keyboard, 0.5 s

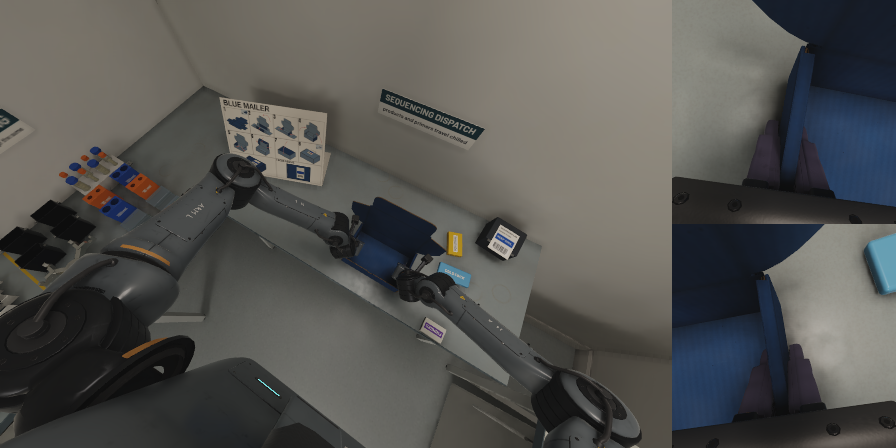R 262 837 163, 24 89 39, 85 0 -52, 14. L 70 841 280, 23 90 38, 86 0 -52, 13. Base. Camera 1666, 0 92 39, 100 0 0

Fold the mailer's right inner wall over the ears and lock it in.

R> f5 s1 x4 L> x3
